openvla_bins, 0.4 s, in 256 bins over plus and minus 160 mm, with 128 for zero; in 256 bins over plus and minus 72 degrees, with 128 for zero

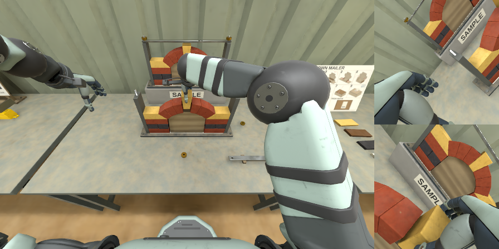R -5 -135 588, 1 67 75, -2 -75 67, 52, tips 12 5 105, 18 69 105, 4 70 105, -10 70 102. L -319 -86 444, 0 67 75, -1 75 -67, 74, tips 13 4 105, 18 -83 105, 3 -83 105, -10 -83 102. Base. Head 0 48. Camera 605, 0 -67 -74

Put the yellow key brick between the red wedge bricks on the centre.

128 140 141 128 128 128 118 127 115 132 129 136 130 128 132 129 128 130 129 128 128 128 128 128 128 235 128 128 128 128 128 128 128 128 128 128 128 128 128 128 128 128 128
